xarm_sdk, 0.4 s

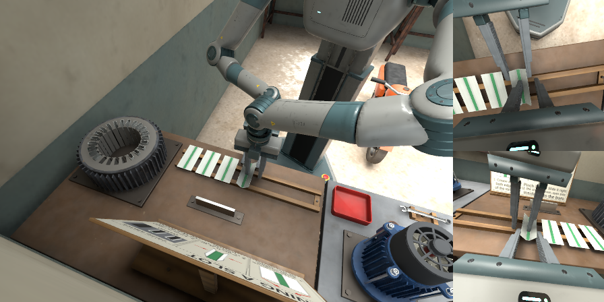R 504 8 26, 83 35 -42, 39 -92 0, 42. L 528 41 30, -2 4 -100, -39 92 4, 32. Base. Camera 919 258 670, -48 -42 -77, -68 73 2
right.set_servo_cartesian([504.3, 7.7, 25.9, 179.7, -64.9, 23.3])
right.set_gripper_position(279)
left.set_servo_cartesian([527.7, 41.0, 29.7, 177.4, 0.1, -156.9])
left.set_gripper_position(215)
base.move(0.0, 0.0, 0.0)

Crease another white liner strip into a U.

right.set_servo_cartesian([505.0, 7.4, 20.6, 179.5, -64.8, 23.4])
right.set_gripper_position(225)
left.set_servo_cartesian([528.2, 39.8, 56.1, 177.0, 0.0, -157.0])
left.set_gripper_position(160)
